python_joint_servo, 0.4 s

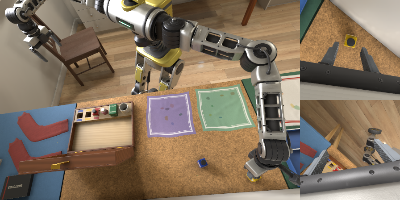R joints 130 68 -120 106 -74 94 -73, 400 -340 270, 0 0 -100, -95 -31 0, 110. L joints 94 105 -112 69 87 -60 37, 218 744 80, 9 24 -97, 94 -35 0, 53. Torso joints 405. Base. Camera 451 545 793, -26 -42 -87, -66 73 -16
right.servo_j([2.271, 1.180, -2.087, 1.855, -1.288, 1.637, -1.272])
right.gripper.move(0.110)
left.servo_j([1.637, 1.835, -1.958, 1.207, 1.514, -1.051, 0.639])
left.gripper.move(0.053)
torso.move(0.405)
base.move(0.000, 0.000, 0.000)

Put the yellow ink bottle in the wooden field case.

left.servo_j([1.624, 1.725, -2.140, 1.057, 1.687, -0.897, 0.559])
